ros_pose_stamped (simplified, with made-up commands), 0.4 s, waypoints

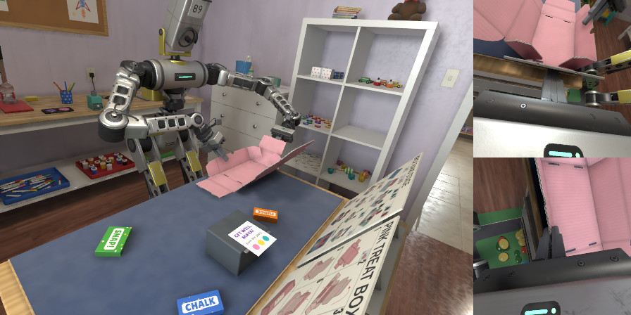R 401 -19 54, 41 50 -76, 88 0 48, 2. L 491 213 80, 1 -84 -54, -100 -1 0, 0. Base. Camera 1021 -754 494, -55 73 -41, 76 64 11
right_pose: {position: {x: 0.4011, y: -0.0188, z: 0.0539}, orientation: {x: -0.617, y: -0.708, z: -0.345, w: 0.008}}
right_gripper: {position: 0.0025}
left_pose: {position: {x: 0.4914, y: 0.2125, z: 0.0799}, orientation: {x: 0.623, y: -0.620, z: 0.340, w: 0.335}}
left_gripper: {position: 0.0000}
base: {forward: 0.0000, left: 0.0000, turn_left: 0.000}

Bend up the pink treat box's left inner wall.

right_pose: {position: {x: 0.4008, y: -0.0179, z: 0.0518}, orientation: {x: -0.616, y: -0.709, z: -0.343, w: 0.012}}
right_gripper: {position: 0.0002}
left_pose: {position: {x: 0.4128, y: 0.2427, z: 0.0778}, orientation: {x: 0.631, y: -0.657, z: 0.340, w: 0.235}}
left_gripper: {position: 0.0001}
